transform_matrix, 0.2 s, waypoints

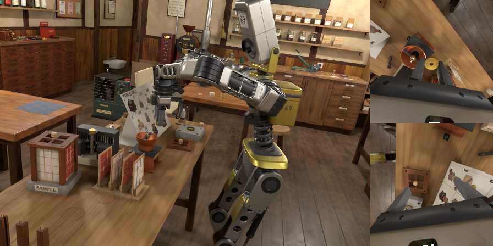R 421 -160 192, 0 0 -100, 97 22 1, 110. L 452 89 235, -1 0 -100, -27 96 0, 32. Base. Camera 422 1306 663, -6 -94 -33, -99 2 11
right matrix: -0.223 0.975 0.005 0.421 0.975 0.223 0.004 -0.160 0.002 0.005 -1.000 0.192; gripper: 0.110
left matrix: -0.964 -0.266 -0.006 0.452 -0.266 0.964 -0.003 0.089 0.006 -0.002 -1.000 0.235; gripper: 0.032
base: 0.000 0.000 0.000

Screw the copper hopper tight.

right matrix: -0.223 0.975 0.004 0.421 0.975 0.223 0.003 -0.161 0.002 0.005 -1.000 0.192
left matrix: -0.772 -0.635 0.005 0.466 -0.635 0.772 -0.003 0.074 -0.002 -0.006 -1.000 0.230; gripper: 0.022
